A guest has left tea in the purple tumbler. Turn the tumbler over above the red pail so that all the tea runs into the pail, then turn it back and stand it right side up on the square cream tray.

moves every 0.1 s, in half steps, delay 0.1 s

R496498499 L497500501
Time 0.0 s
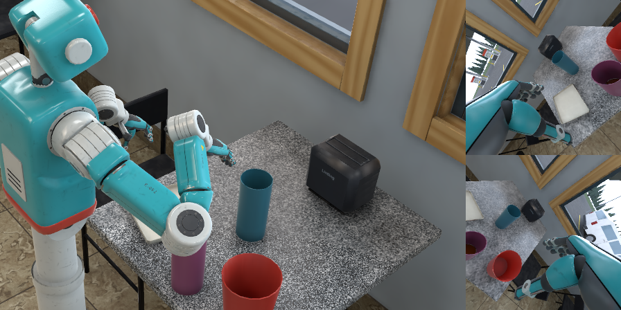C539 R507737534500600500574501567064t510492581i514570582m503570583r492570580l481569568e496724473 L464754571500600500426500433063t510508581i514431582m503430583r492430580l481431568e412755563

Rt500499500i500502500
Rt500495498i500507497m500504498r500502499 L496498499
Rt499489494i500513493m500510495r500507496l500504498 L496498499
Rt499486491i500514491m500515491r500511494l499508494
Rt500488491i500512491m500512492r500515490l498513489
R497500501i500508493m500509493l499510490
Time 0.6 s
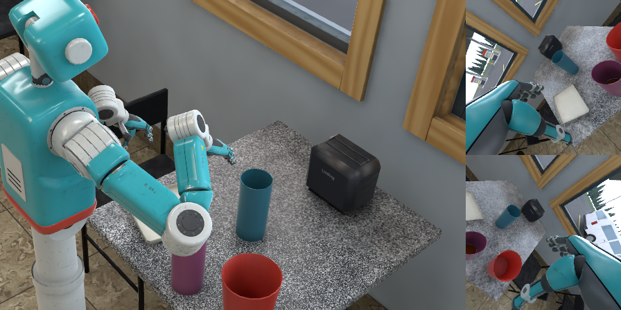C539 R507737534500600500574501567064t509480574i514581576m503582576r492579576l481574564e496724473 L463754571500600500426500433063t510508581i514431582m503430583r492430580l481431568e412755563

Ri500505495m500504496r500507494
Ri500503496
Ri500502497l499502497
Rt500500499i500502497
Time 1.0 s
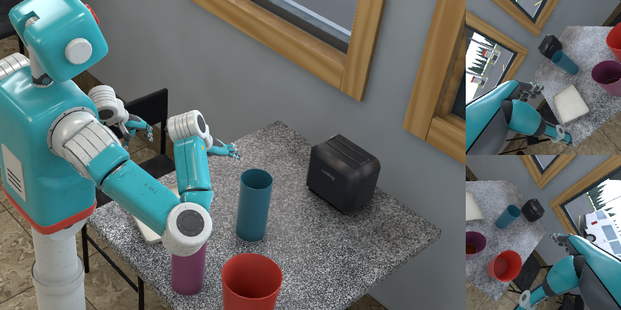C539 R507737534500600500574501567064t510475570i514586573m502588571r492588568l480580558e496724474 L464754571500600500426500433063t510508581i514431582m503430583r492430580l481431568e412755563

R494500501504496501500i500502497 L496500502
R493506503509492504500i500502497l499502497 L493500507
R493512503515486510500i500502497 L488502514
R491518506523480516500i500502497l499502497 L484502520
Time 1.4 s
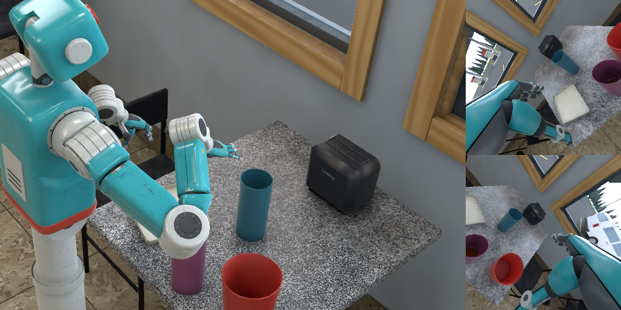C539 R506738534495600506570499571064t510476570i513586573m502588571r492588568l480581557e494724470 L463754572500600500426500433063t510508581i514431582m503430583r492430580l481431568e411755563

R492526509530478521500i501502497 L479504530
R490530510532478527500i501502497 L476506535e474498523
R491534513534484531500i500501497 L473506542e468496529
R491536513535490534500 L470506547e466496525
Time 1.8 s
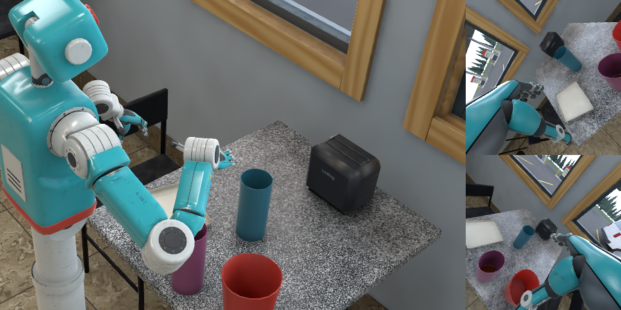C539 R505745537474593526559494580064t510476570i514587572m502588571r492588568l480582556e487730466 L458755579500600500426500433063t510508581i514431582m503430583r492430580l481431568e405755568

R491536513534496536500 L467508550e461494529
R491536513534502536500 L468508553e458490529
R489538512533510537500 L467508555e460490523
R488538511531518536500 L465508554
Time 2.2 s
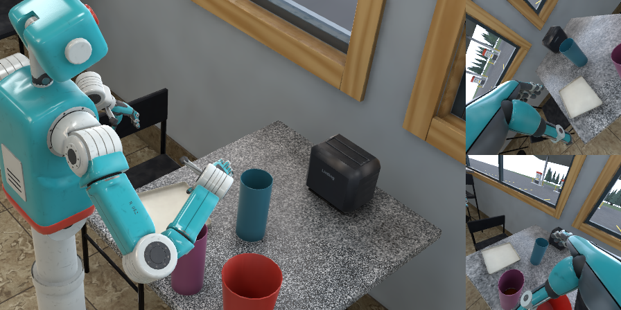C539 R503752541452573548563490577064t510476570i514587570m502588571r492588568l479582555e478739467 L452757591500600500426500433063t510508581i514431582m503430583r492430580l481431568e396753573

R488536511528522534500 L465510554
R488532511527526531500 L467510555
R488532511528530529500 L468508553
R489530509528534527500 L467508550
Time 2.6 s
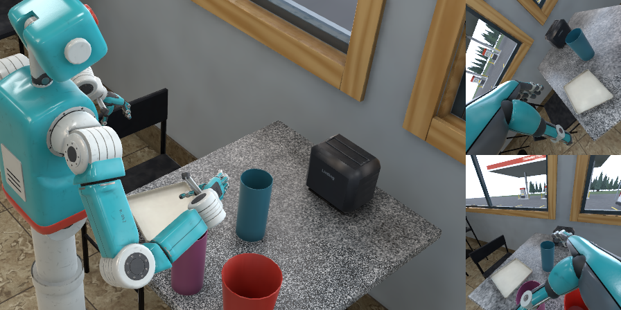C539 R500759544449548571578492562064t510476570i514587570m502588571r492588568l479582555e467747470 L446759602500600500426500433063t510508581i514431582m503430583r492430580l481431568e389751576

R487528508526536525500 L470506547
R487526508526538523500 L473506542
R488524506524536519500 L478506536
R491522506521534515500l500501499 L482504529
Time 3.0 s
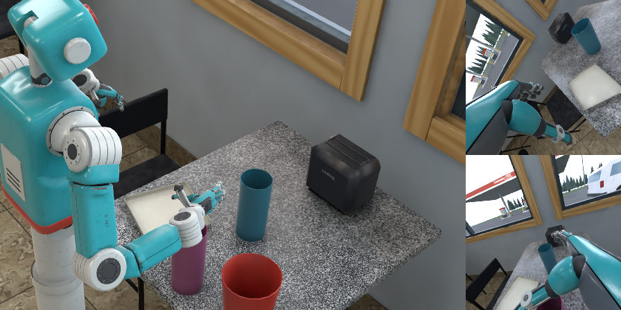C539 R499764546465525590593497537064t510476570i514587570m502588571r492588568l479583555e453752475 L440761612500600500426500433063t510508581i514431582m503430583r492430580l481431568e385749578

R492516504518528510500e456510525 L486502520
R494512501513520506500e473504515 L489502512
R496506499507512505500e487502508 L494500505
hold
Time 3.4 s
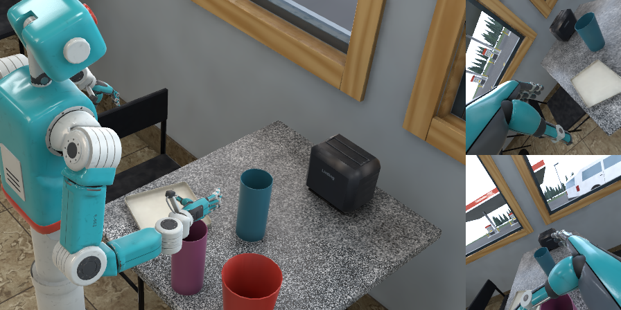C539 R498767547479515597598500522064t510476570i514587570m502588571r492588568l479583554e446753479 L438761616500600500426500433063t510508581i514431582m503430583r492430580l481431568e383748578

R499500497
hold
L499500497
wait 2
R498498496
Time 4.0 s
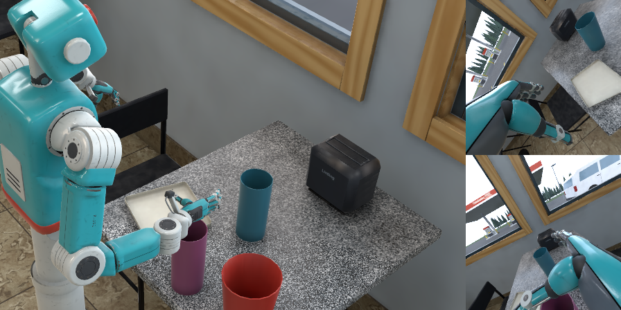C539 R498767547479514597598500521064t510476569i514587570m502588571r492588568l479583554e446753479 L438761616500600500426500433063t510508581i514431582m503430583r492430580l481431568e383748579

hold
hold
hold
R499502497 L499502497
R499508497e499510504 L499508497e499506502
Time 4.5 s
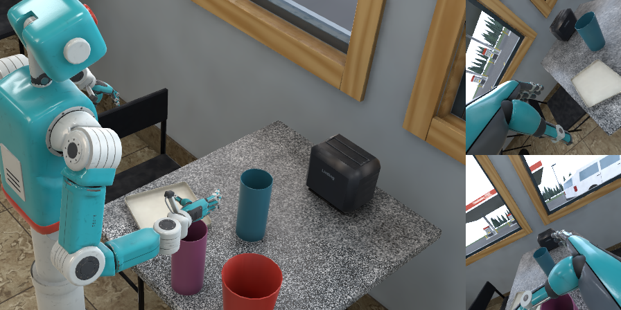C539 R498767547479515597598500521064t510476569i514587570m502588571r492588568l479583554e446753479 L438762616500600500426500433063t510508581i514431582m503430583r492430580l481431568e383748578

R499518497e498520503 L499518497e497516505
R499528497e499530502 L498526499e497526505
R498536499e499538502 L498534499e497534505
R498544499e498544506 L499542497e496540502
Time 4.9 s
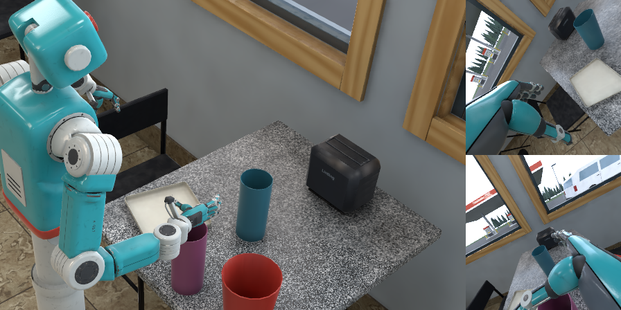C539 R498773547479515597598500521064t510476569i514587570m502588571r492588568l479583554e445759480 L438767616500600500426500433063t510508581i514431582m503430583r492430580l481431568e382753579

R499550497e496546509 L499550497e496542499
R499552497e497544508 L499552497e497542498
R499546497e499542504 L499546497e497540501
R499542497e501542503 L499540497e499540502
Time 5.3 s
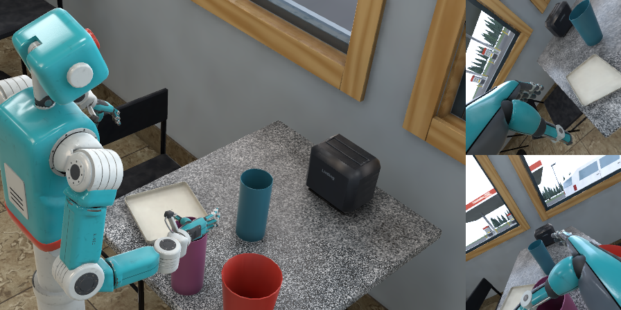C539 R498784547479515597598500521064t510476569i514587570m502588571r492588568l479583554e445769481 L438778616500600500426500433063t510508581i514431582m503430583r492430580l481431568e382762579

R499540497e501542503 L499540497e499540502
R499538497e500542500 L498538499e498540503
R499540497e500542500 L498540499e498540503
R499540497e500542500 L499540497e499540504
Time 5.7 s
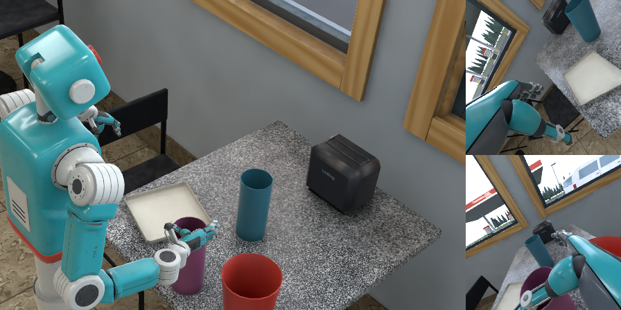C539 R498793547479515597598500521064t510476569i514587570m502588571r492588568l479583554e444778481 L438787616500600500426500433063t510508581i514431582m503430583r492430580l481431568e381771579

R498542499e501542503 L498542496e499540502
R498540499e500542500 L499540497e499540502
R499542497e501542503 L499540497e501540503
R499540497e502542501 L499540497e501540503
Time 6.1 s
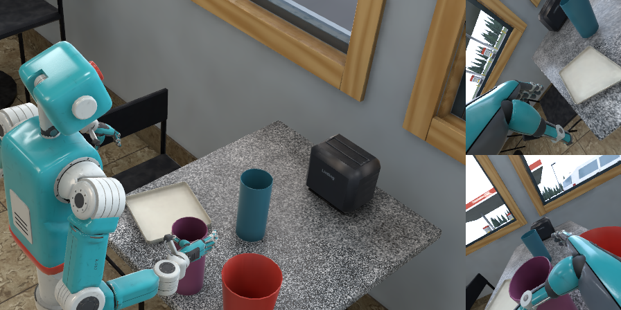C539 R498802547479515597598500521064t510476569i514587570m502588571r492588568l479583554e444787482 L438796616500600500426500433063t510508581i514431582m503430583r492430580l481431568e381779580

R499542497e501542503 L498542499e499540502
R499540497e500542500 L498538499e501540503
R499540497e500542500 L499538497e499540504
R499540497e500542500 L499540497e499540504
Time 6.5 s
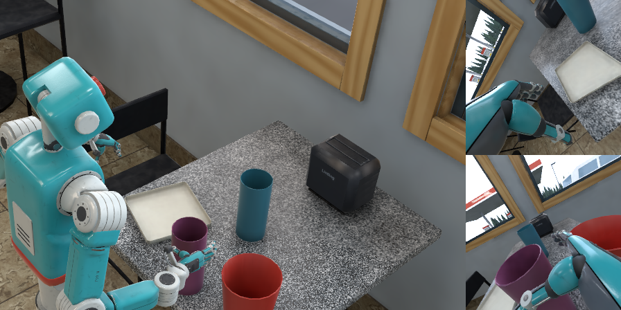C539 R498811547479515597598500521064t510476569i514587570m502588571r492588568l479583554e444795482 L438805616500600500426500433063t510508581i514431582m503430583r492430580l481431568e380788580

R499542497e501542503 L499544497e499542502
R498542499e501542503 L499542497e501540503
R498540499e501542503 L499540497e499540504
R499542497e501542503 L499540497e499540504
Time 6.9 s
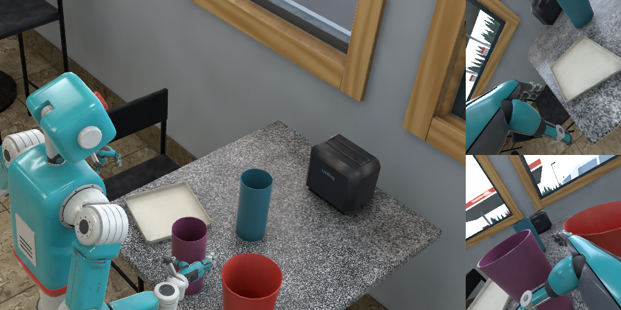C539 R498820547479515597598500521064t510476569i514587570m502588571r492588568l479583554e444804482 L438814616500600500426500433063t510508581i514431582m503430583r492430580l481431568e380797580

R499542497e501542503 L498540499e499540504
R498540499e501542503 L498540499e499540504
R498536499e501542498 L499536497e499540504
R499530497e502540494 L499528497e500538510
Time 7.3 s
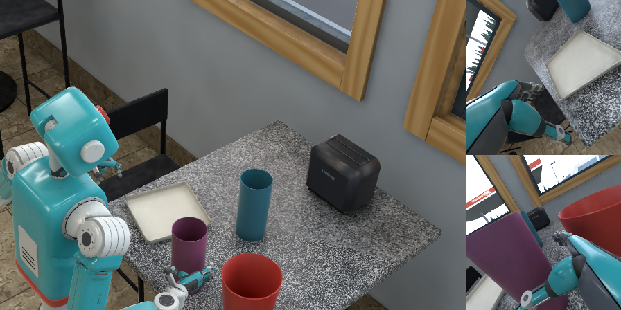C539 R498828547479515597598500521064t510476569i514587570m502588571r492588568l479583554e444813482 L438823616500600500426500433063t510508581i514431582m503430583r492430580l481431568e380805581

R499520497e502528497 L499518497e499526509
R499510497e502514501 L498508499e499510504
Le499500502
L499502497
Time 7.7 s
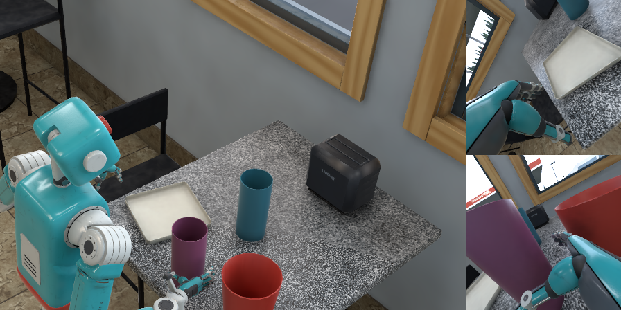C539 R498831547479515597598500521064t510476569i514587570m502588571r492588568l479583554e444817482 L438825616500600500426500433063t510508581i514431582m503430583r492430580l481431568e379808582

hold
hold
hold
E500491
E500467
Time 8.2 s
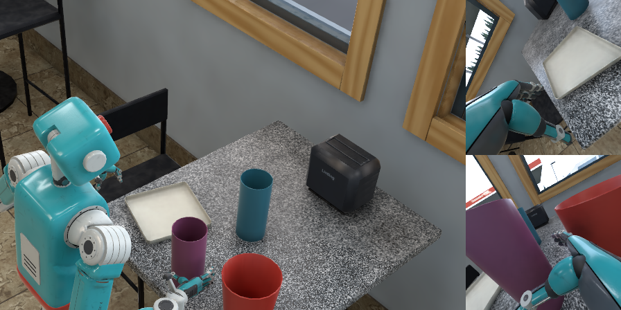C539 R498831547479515597598500521064t510476569i514587570m502588571r492588568l479583554e444817482 L438826616500600500426500433063t510508581i514431582m503430583r492430580l481431568e379808582

E499435
E498409
E498400
E499412
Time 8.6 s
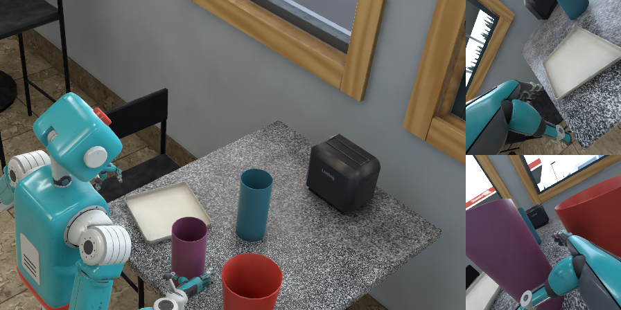C539 R498831547479515597598500521064t510476569i514587570m502588571r492588568l479583554e444817482 L438826616500600500426500433063t510508581i514431582m503430583r492430580l481431568e379808582

E499442
hold
hold
hold
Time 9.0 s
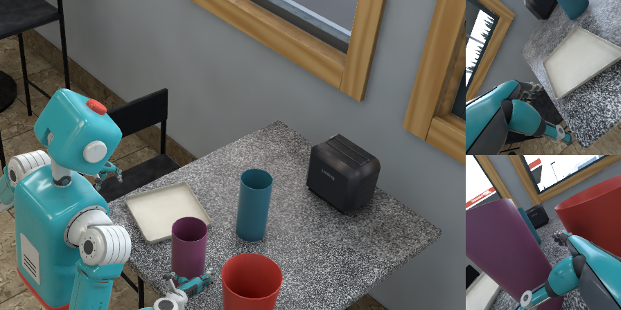C539 R498831547479515597598500521064t510476569i514587570m502588571r492588568l479583554e444817482 L438826616500600500426500433063t510508581i514431582m503430583r492430580l481431568e379808582

hold
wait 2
R497500508503500499500
R496500517e511504502
R497500522e516504498
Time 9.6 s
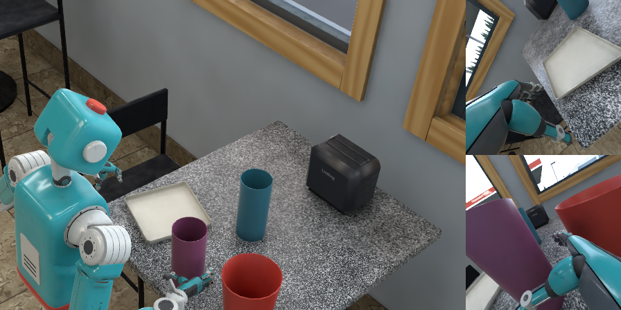C539 R497831548479513597598500521064t510476569i514587570m502588571r492588568l479583554e444818482 L438826616500600500426500433063t510508581i514431582m503430583r492430580l481431568e379808582

R496500524e516504501
R495500525e518502502
R494500527e522502500
R493500524e522502500
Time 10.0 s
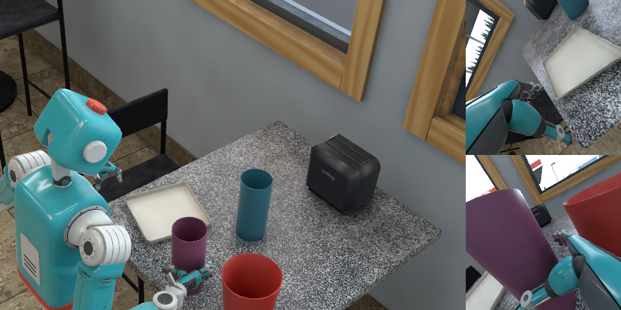C539 R497831554479513597598500521064t510476569i514587570m502588571r492588568l479583554e448818482 L438826616500600500426500433063t510508581i514431582m503430583r492430580l481431568e379808582

R495498518e517502500
R495498514e517502500
R496500509e516502498
R498500503
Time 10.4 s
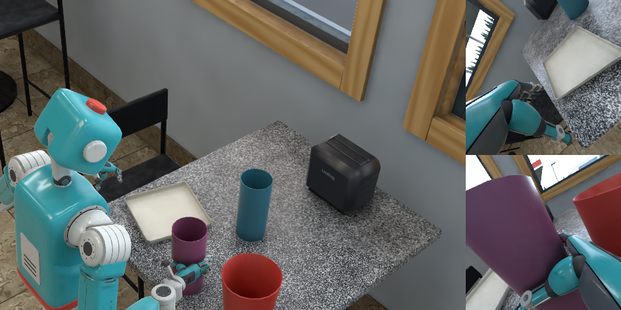C539 R496831559479514597598500521064t510476569i514587570m502588571r492588568l479583554e451818482 L438826616500600500426500433063t510508581i514431582m503430583r492430580l481431568e379808582

hold
hold
R500500500t500500501i500499501m500499501r500496504l501497504
Rt500506505i500497503m500498501r500494505l502496505
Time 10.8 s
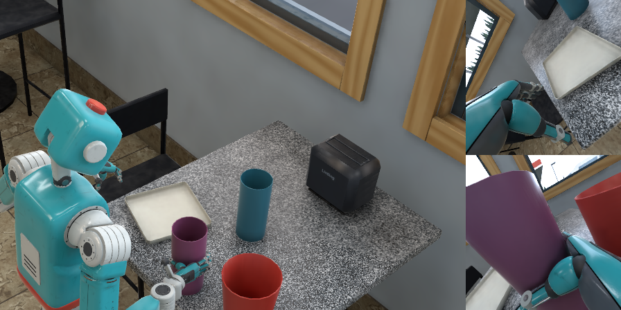C539 R495831559479513597598500521064t510476570i513587570m502588571r492588568l479583554e451818482 L438826616500600500426500433063t510508581i514431582m503430583r492430580l481431568e379808582

hold
Rr500497502
Ri500498502m500499501r500498501l500499501
Ri500498501m500498501r500498501l500499501
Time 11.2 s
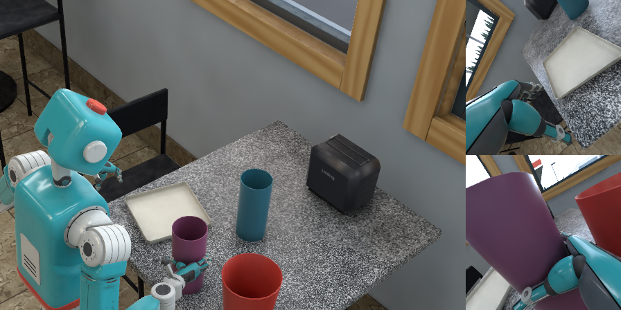C539 R495831559479513597598500521064t510480574i513585572m502586572r492583573l481579559e452818482 L438826616500600500426500433063t510508581i514431582m503430583r492430580l481431568e379808582

Rt500502501i500497502m500498502l500498501
Ri500496502m500498502r500497502l500498502
hold
Rt499502502m500498501r500498501
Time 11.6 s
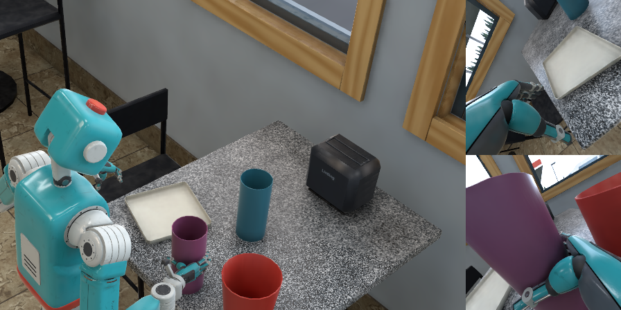C539 R496831559479514597598500521064t510481574i513582574m503584574r492581574l481577561e452818482 L438826616500600500426500433063t510508581i514431582m503430583r492430580l481431568e379808582

R499500497t499503502r500497501
R501500496499498502500t499504503
R500500493t500505502i500496502m500498501l501499501
R500500493500500500500t500505503i500495503m500497502r500497502
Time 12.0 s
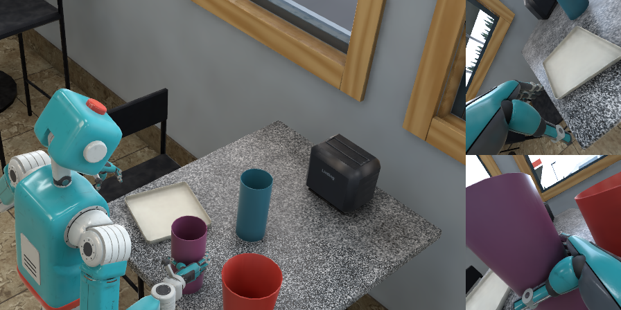C539 R496831559478514597598500522064t509484576i514581574m503582575r492580574l481577562e452818481 L438826616500600500426500433063t510508581i514431582m503430583r492430580l481431568e379808582

R500500493t501506503i500494503m500496502r500497502l500498502
Rt500507503i500494503m500496502r500496502l500498502
R499498494t500509503i500494503m500496501r500495502l500498502
R500498493t500510503i500493503m500496501r500495502
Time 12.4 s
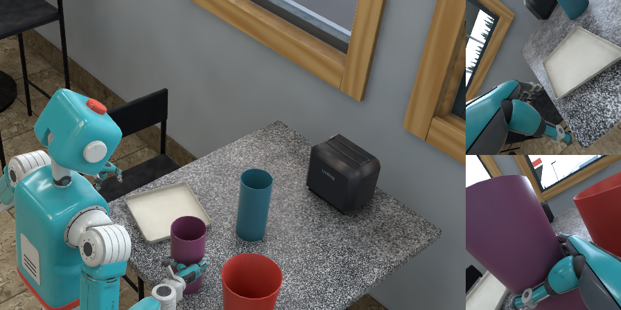C539 R496831558478514597598500522064t509486578i514578576m503578577r492578576l481574564e452818481 L438826616500600500426500433063t510508581i514431582m503430583r492430580l481431568e379808582

Rt501512504m500496502r500495502l500499501
R499500497t501513504i499493503m500495502r500495502l500499501
Rt501515504i499492503m500494502r500495502
Rt501517504i499491503m500493502r500494502l500499501
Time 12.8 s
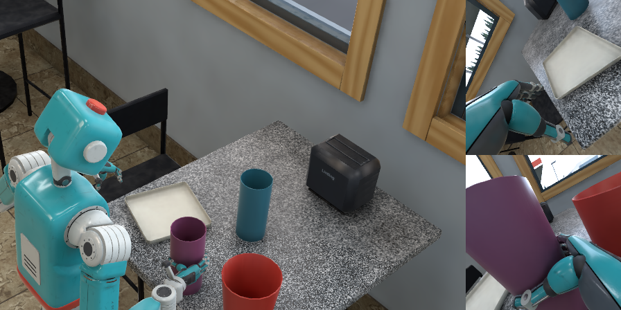C539 R496831557478514597598500522064t509486578i514577577m502577578r492576576l481573565e452818481 L438826616500600500426500433063t510508581i514431582m503430583r492430580l481431568e379808582

Rt501519505i500490504l500499501
Rt501520505m501492503r500494503
R499498497t501522505i500489504m501491503
R499496497t501524505r500493503l500499501
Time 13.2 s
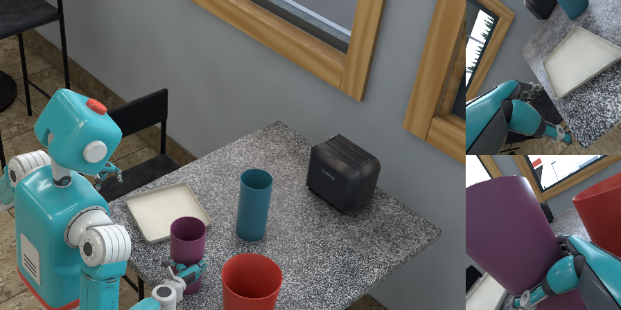C539 R496831557479514597598500522064t509486578i514576578m503576579r492576577l481572566e452818481 L438826616500600500426500433063t510508581i514431582m503430583r492430580l481431568e379808582

R499494497t501526504i499488504m500490502r500491503
R498492499t501528504i499487504m500489502r500491503l500499501
R498490499t501529504r500491503
R499488497
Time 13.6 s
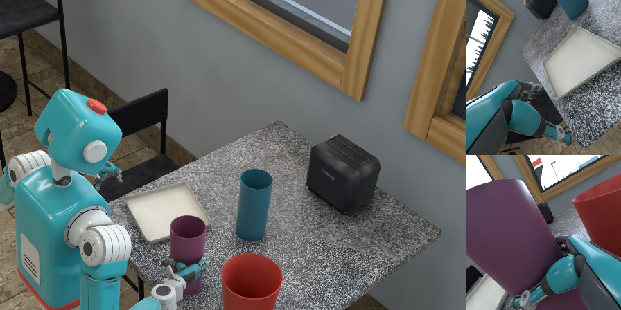C539 R496830558478514597598500522064t509486578i513576578m502575579r491575578l481570566e453817479 L438826616500600500426500433063t510508581i514431582m503430583r492430580l481431568e379808582

R499484497t501530504i500487504m501489502r501490503e500500500
R499484497e496500502
R499484497e499500502
Rt499530504m501488503
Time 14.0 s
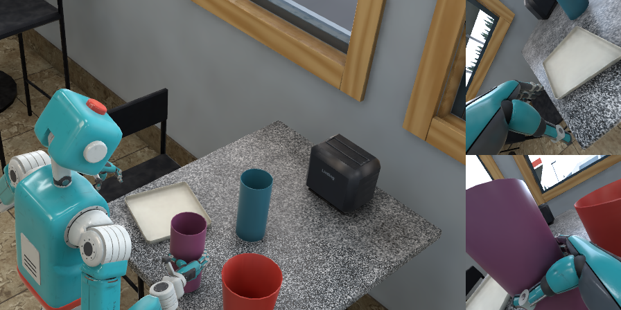C539 R496827557478514597598500522064t510487578i513576578m502575579r491575578l481570567e453817478 L438826616500600500426500433063t510508581i514431582m503430583r492430580l481431568e379808582

hold
hold
Ri501488504m502487502r501489503
R499496497
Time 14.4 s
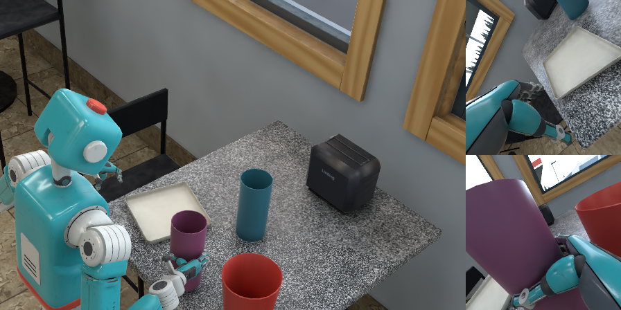C539 R496827557478514597598500522064t510487579i513576578m502575580r491575578l481570567e453817478 L438826616500600500426500433063t510508581i514431582m503430583r492430580l481431568e379808582

R502486494502498504500
R502476489504496508500t498530503
R505462482506494516500
R510448475507490522500
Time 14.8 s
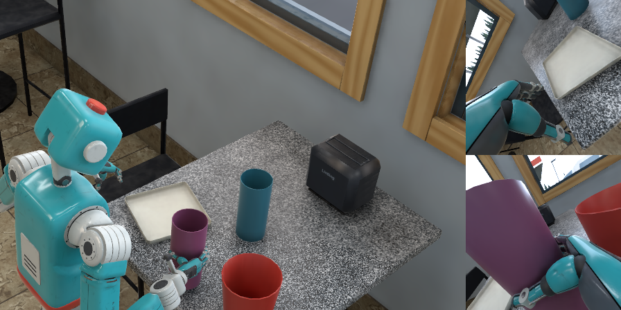C539 R496823556476511596597504524064t510487579i513576578m502575580r491575578l481570567e452817478 L438826616500600500426500433063t510508581i514431582m503430583r492430580l481431568e379808582

R513440467511488530500t498530503i500489504r501487503
R514438461514486536500
R515446460513484538500
R515456460513482538500
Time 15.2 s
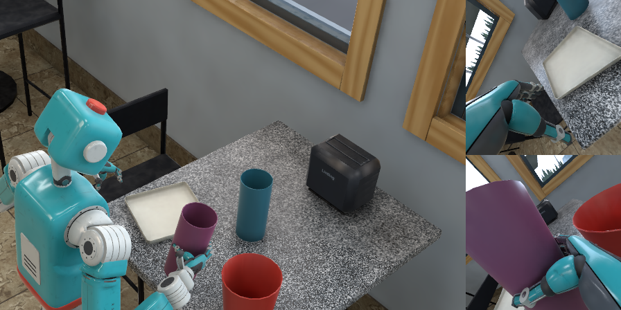C539 R499810549466497594591524534064t509487579i513577578m502576580r491575578l481570567e457814472 L438826616500600500426500433063t510508581i514431582m503430583r492430580l481431568e379808582

R515466460515482539500
R513472460515484539500
R510474463513486538500
R510474468511486534500
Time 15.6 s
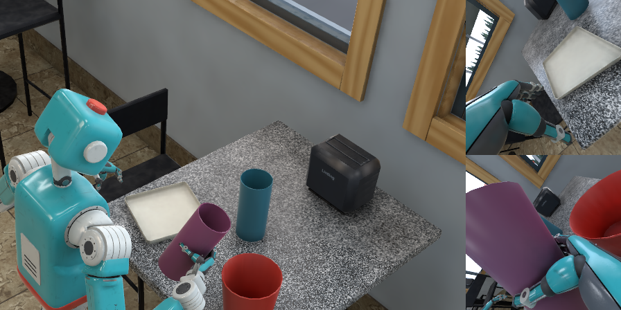C539 R502803541458477588576544548064t509487579i513577578m502576580r491575578l481570567e461811468 L438826615500600500426500433063t510508581i514431582m503430583r492430580l481431568e379808582

R508478474509488526500
R505482482508492517500
R501488491
Ri500489503m501486502r501486504l500499501
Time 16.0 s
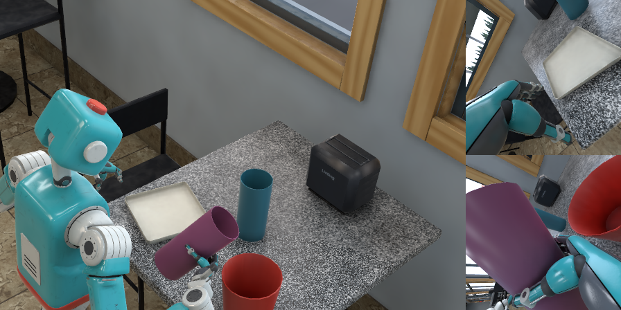C539 R504799536457465583564553556064t509487579i513577578m502576580r491575578l482570566e463809467 L438826615500600500426500433063t510508581i514431582m503430583r492430580l481431568e379808582

hold
R498500499t500530503l500498501
R498500499501500503500r501485504l500497502
R499502497502502508500
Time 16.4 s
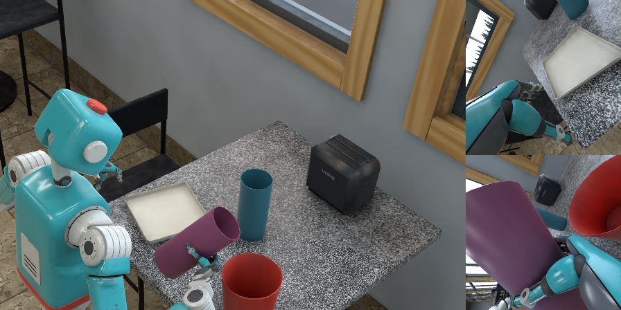C539 R504798536457465583564553556064t509487579i513576578m502576580r492575578l482570567e463809467 L438826615500600500426500433063t510508581i514431582m503430583r492430580l481431568e379808582

R499504494504504515500i500489504l500496502
R501504496506504523500
R502504497506504531500
R502502497504502537500
